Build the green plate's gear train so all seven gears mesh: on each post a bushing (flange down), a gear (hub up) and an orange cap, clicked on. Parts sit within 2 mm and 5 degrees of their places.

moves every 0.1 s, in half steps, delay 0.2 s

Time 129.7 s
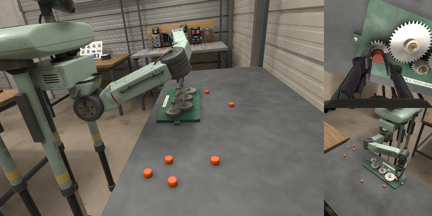C524 R518579517500600500514500401032e508536429

R507480496
R527472487
R555474474
R577482462
R587492456
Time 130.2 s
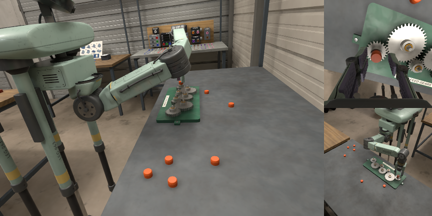C524 R522575515500600500515500401042e508535427

R592498454
R592500454
R577516462
R550544477
R527556487
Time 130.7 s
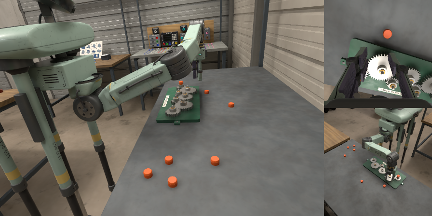C524 R545573503499600501514501401042e509537424

R510548494
R502532499
hold
R500502500
hold
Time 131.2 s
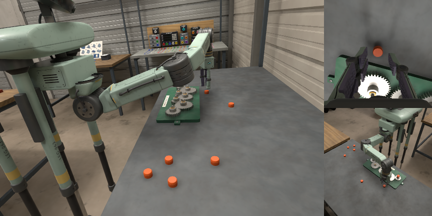C524 R551584500500600500514500401042e510542422

hold
R500512500
R500524500
R500534500
R500532500500500500472
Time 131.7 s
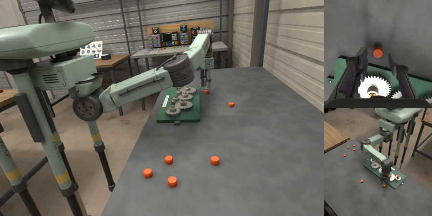C524 R551586500500600500514500401042e510543421

R500522500
R498512499
hold
hold
hold
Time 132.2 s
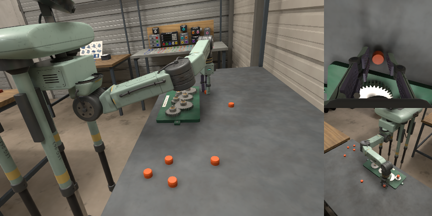C524 R551592500500600500515500401027e511546420

R500482500
R500458500
R492428500
R479414500
R451430498
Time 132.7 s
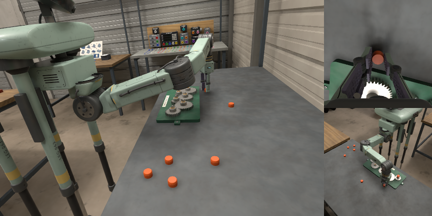C524 R550586500500600501514501401023e510542421

R424456497
R407484496
R403502497
R428518498
R458526501
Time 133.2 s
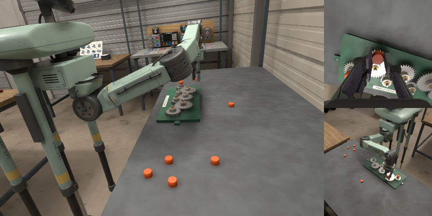C524 R533573500501600501515500401023e507535415

R484520499
hold
hold
hold
R499504502
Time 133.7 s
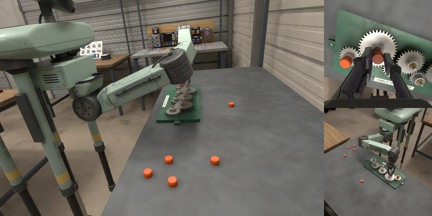C524 R525576499500600500514500401023e508536413

R499506502
R500508500
R500510500
R500514500
R500516500
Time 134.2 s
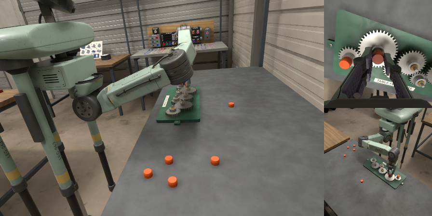C524 R525578500500600500515500401023e508537413

R500518500
R500522500
R500524500
hold
R500510500
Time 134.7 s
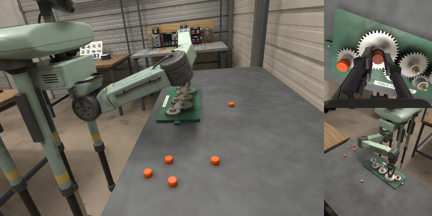C524 R525580500501600501514501401023e508538412

R500498500
R500496500
hold
hold
R500496500498500499510
hold
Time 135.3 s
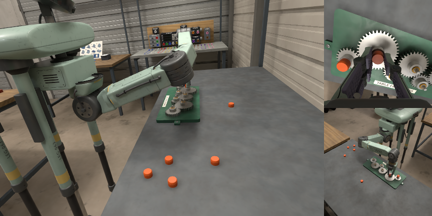C524 R525580500500600501515501401023e508538413

hold
R500500500
R502492499499500502509
R504478495
R518472480
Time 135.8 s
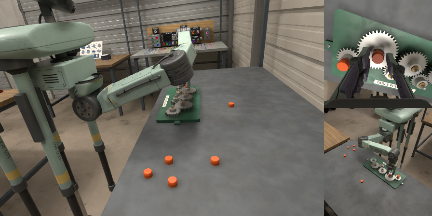C524 R525578499500600500514500401036e508537413

R542474456
R558482435
R567492426
R570498422
R569500424
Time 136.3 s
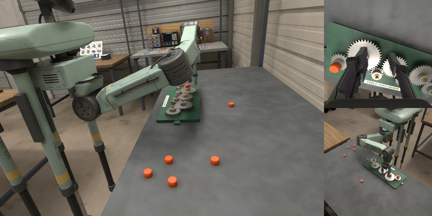C524 R536573487500600500514500401042e506536405

R570500422
R569500424
R569504424
R570510422
R565524427
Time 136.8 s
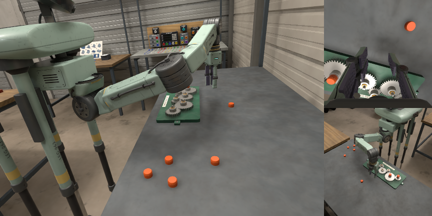C524 R555573466499600500515500401042e504539396

R555540439
R542546456501500498500
R524544476
R509530492
R501512498
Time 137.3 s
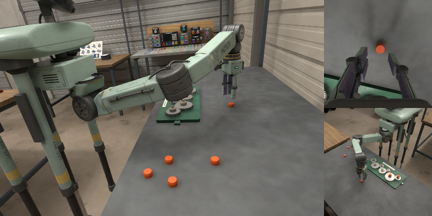C524 R568583451499600501514501401042e504544391

R500502500
hold
hold
R500512500
R498524499
R498532499
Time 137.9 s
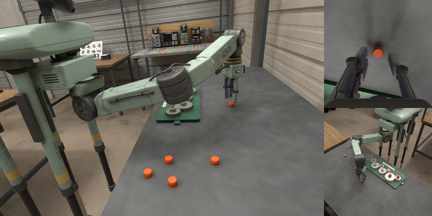C524 R568584451500600500514500401042e504546391

R500532500500500500472
R500522500
R500512500
hold
hold
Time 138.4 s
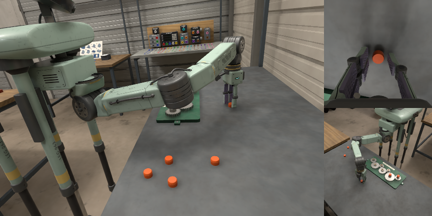C524 R568592451500600500514500401032e504549389

hold
R500484500
R498466499
R493442504
R480426511
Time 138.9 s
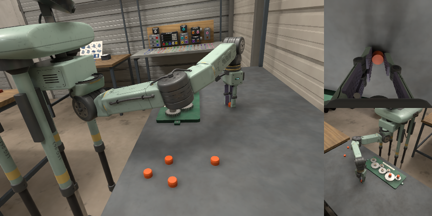C524 R568590451500600500515500401023e504547390

R459428521e482438503
R437442530e478440496
R423468538
R415490544
R413500544
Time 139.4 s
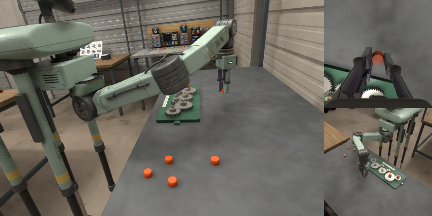C524 R557573456501600500515500401023e500535389

R408500545
R408502546
R412502546
R415504544e506500510
R422510540e509506513
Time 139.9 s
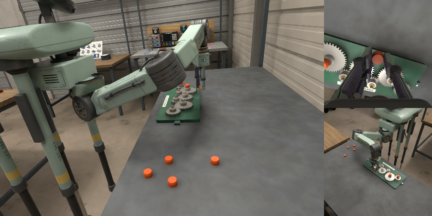C524 R533572469501600500515500401023e498532388

R447518526
R475524514
R491518504
R498508501
hold
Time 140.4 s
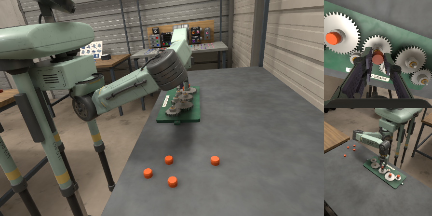C524 R519576476500600500515500401023e500534390

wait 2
R502502501
R502508501
R500512500
R500512500
R500516500
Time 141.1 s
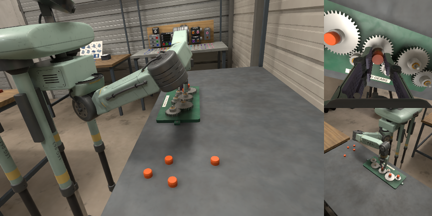C524 R519578476500600500515500401023e500534389

R500520500
R500520500
R500524500
R502520501
R502508501
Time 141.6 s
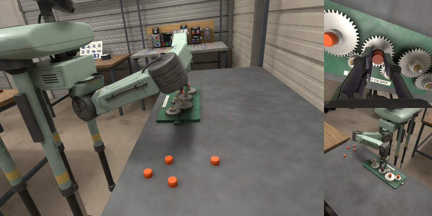C524 R519580476501600500514500401023e500535389

R502498501
R500494500
hold
hold
R500494500500500500510
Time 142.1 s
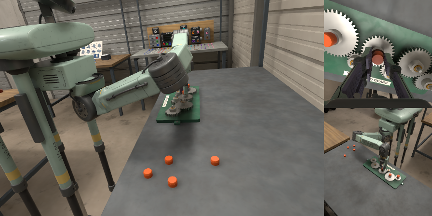C524 R519580476500600500515500401023e500535389

hold
hold
hold
R501492498500500500509
R500478492
